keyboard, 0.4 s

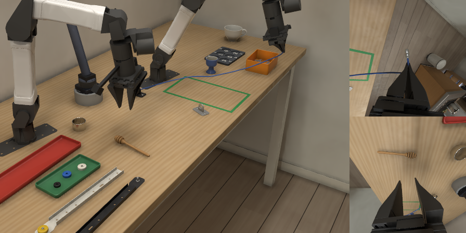R -135 629 1134, 13 98 15, -92 6 38, 34. L 405 580 1482, 32 94 -8, 89 -33 -32, 2. Camera 756, 1 51 86, 100 -2 0

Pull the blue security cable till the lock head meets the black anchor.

L> x2
